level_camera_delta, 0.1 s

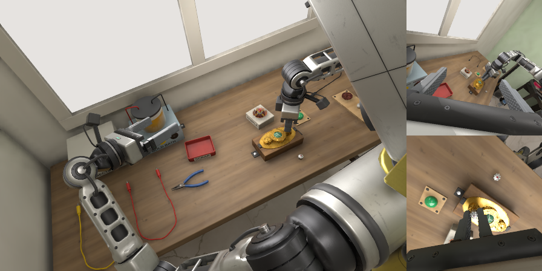R 176 661 550, 0 100 0, -31 0 -95, 15. L -183 449 417, 66 21 72, 74 -34 -58, 110. Base. Camera 737, -12 77 63, 99 16 0

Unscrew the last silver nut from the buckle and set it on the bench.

R500500500500488500485 L500500500 B500500500
